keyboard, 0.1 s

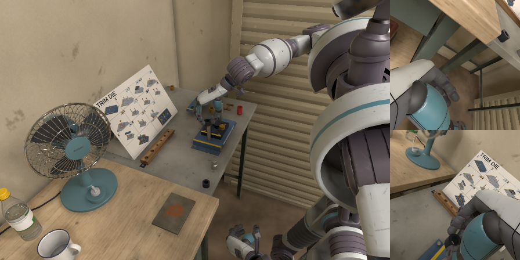R 29 666 912, -5 100 0, -100 -5 6, 20, tips 22 37 153, 34 77 155, 9 77 154. L 166 917 547, 47 39 79, 84 -49 -25, 40, tips 21 -27 153, 30 -88 155, 6 -88 154. Base. Camera 1695, -2 62 78, 100 4 0

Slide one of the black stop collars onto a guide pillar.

R> d2 r1 w6 e2 x15
